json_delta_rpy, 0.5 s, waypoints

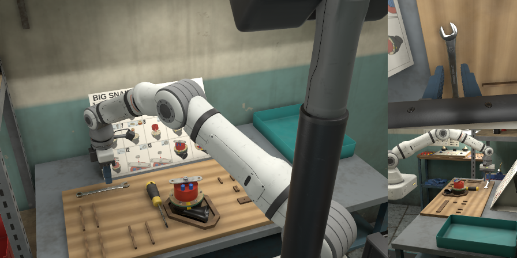R 686 330 929, 0 0 -100, -100 0 0, 26. Base. Camera -400 420 1704, 82 -29 -50, -34 -94 -1

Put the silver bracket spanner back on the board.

{"arm": {"position": {"x": 0.0, "y": 0.1, "z": 104.8}}}
